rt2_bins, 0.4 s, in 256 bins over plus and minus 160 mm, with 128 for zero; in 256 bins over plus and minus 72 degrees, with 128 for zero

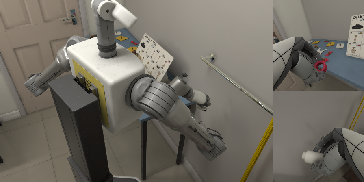R 560 -110 1000, 46 19 -87, 41 -91 2, 28, tips 15 27 134, 27 71 135, 7 72 135, -11 47 60. L 341 705 995, 49 -12 -86, -71 -63 -32, 28, tips 15 -30 134, 24 -74 135, 7 -74 135, -11 -46 60. Base. Camera -345 -645 1916, 49 59 -64, 77 -64 -1

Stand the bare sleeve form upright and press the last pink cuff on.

0 128 128 131 128 128 128 222 128 128 128 128 128 128 128 128 128 128 128 128 128 128 131 128 128 128 223 128 128 128 128 128 128 128 128 128 128 128 128 128 128 128
